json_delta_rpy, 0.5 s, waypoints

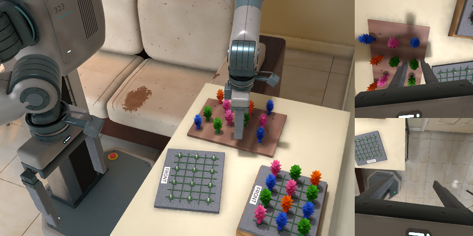R 488 -457 272, 0 0 -100, 0 -100 0, 128. L 617 57 48, -1 0 -100, 34 -94 0, 42. Base. Camera 923 -758 867, -40 63 -66, 87 48 -7

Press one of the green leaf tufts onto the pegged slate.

{"right": {"position": {"x": -0.3, "y": -0.2, "z": 0.0}, "rotation": {"roll": -0.1, "pitch": -0.1, "yaw": 0.0}}, "left": {"position": {"x": 0.0, "y": -0.4, "z": -5.7}, "rotation": {"roll": 0.0, "pitch": -0.1, "yaw": 0.0}, "grip": 0.02}, "base": {"forward": 0.1, "left": 0.0, "turn_left": 0.0}}
